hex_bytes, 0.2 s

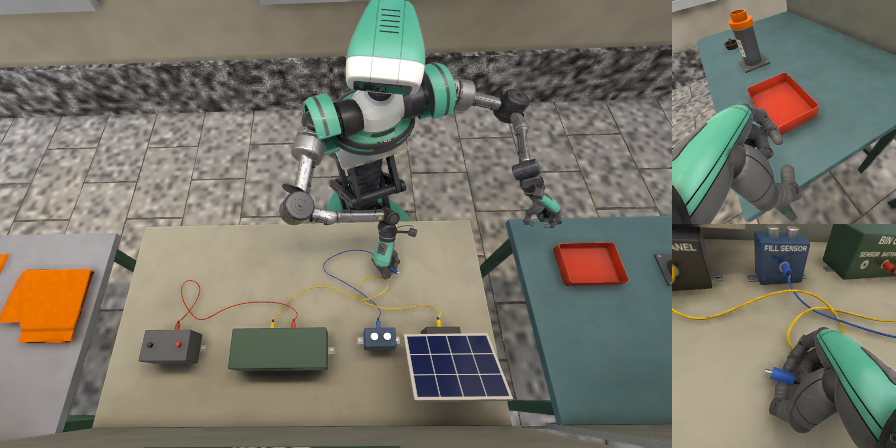R 174 1215 400, 38 88 -27, -59 0 -81, 5, tips 18 33 106, 18 62 108, 7 43 74, -10 40 66, -21 39 60. L 645 1050 495, -8 88 -46, -98 0 18, 16, tips 17 -25 106, 17 -69 108, 6 -44 74, -10 -41 66, -22 -39 60. Base. Camera 1211, -3 90 44, 100 3 0

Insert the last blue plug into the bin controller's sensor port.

800800800800800800FA880A80D800800800800800800800800800800800800800800800800800800800D4D800800800800800800800800800800800800800800800800800800
